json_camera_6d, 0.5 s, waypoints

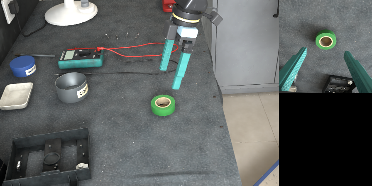R 74 -46 940, -20 84 51, 28 54 -79, 80. Camera 618, -9 -81 -58
{"arm": {"position": [0.074, -0.046, 0.940], "rotation": [0.939, 0.019, 0.343, 0.278, 0.544, -0.791], "gripper": 0.080}}

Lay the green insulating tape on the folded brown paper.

{"arm": {"position": [0.075, -0.052, 0.936], "rotation": [0.940, 0.016, 0.341, 0.278, 0.544, -0.792], "gripper": 0.080}}
